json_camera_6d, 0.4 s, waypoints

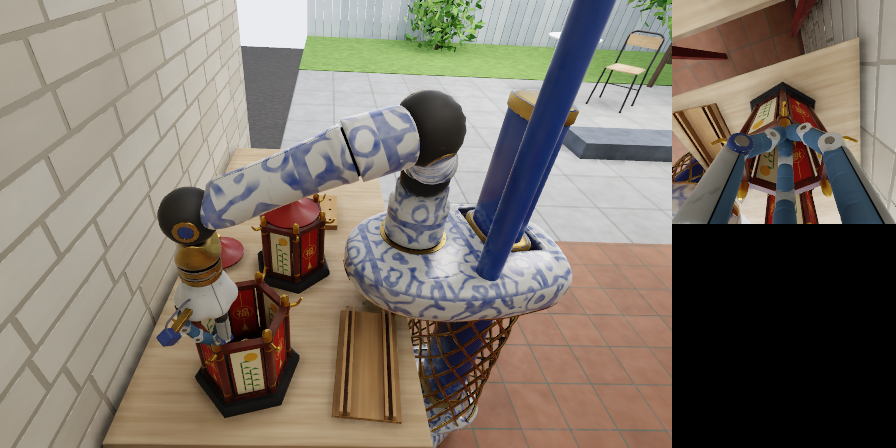R -202 189 637, -6 79 61, -70 -47 54, 0, tips 0 -4 146, 8 6 146, -7 6 147. Base. Camera 765, 4 -80 -60
{"arm": {"position": [-0.202, 0.189, 0.637], "rotation": [-0.714, 0.389, -0.582, -0.698, -0.468, 0.542], "gripper": 0.000, "thumb": [0.000, -0.004, 0.146], "index": [0.008, 0.006, 0.146], "middle": [-0.007, 0.006, 0.147]}, "base": [0.000, 0.000, 0.000]}

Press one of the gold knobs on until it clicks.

{"arm": {"position": [-0.170, 0.170, 0.634], "rotation": [-0.714, 0.392, -0.580, -0.698, -0.466, 0.544], "gripper": 0.000, "thumb": [0.000, -0.001, 0.146], "index": [0.004, 0.002, 0.145], "middle": [-0.002, 0.001, 0.145]}, "base": [0.000, 0.000, 0.000]}
